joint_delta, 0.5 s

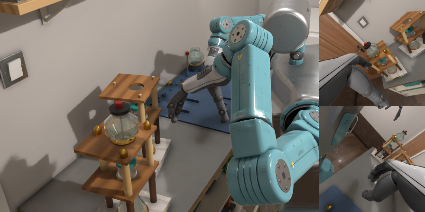R joints 96 96 -72 134 121 -67 -37, 334 -289 210, 3 2 -100, 31 95 2, 36, tips 15 21 124, 24 73 126, 6 73 126. L joints 123 64 -48 130 105 -116 68, 341 269 401, 0 0 -100, -100 0 0, 96, tips 15 12 123, 21 -106 124, 4 -106 125. Torso joints 248. Base. Camera 280 1045 878, 17 -85 -50, -98 -17 -6

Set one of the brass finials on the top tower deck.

R452562337464506511172501t500500500i500500500m500500500 L501501498500499501499500
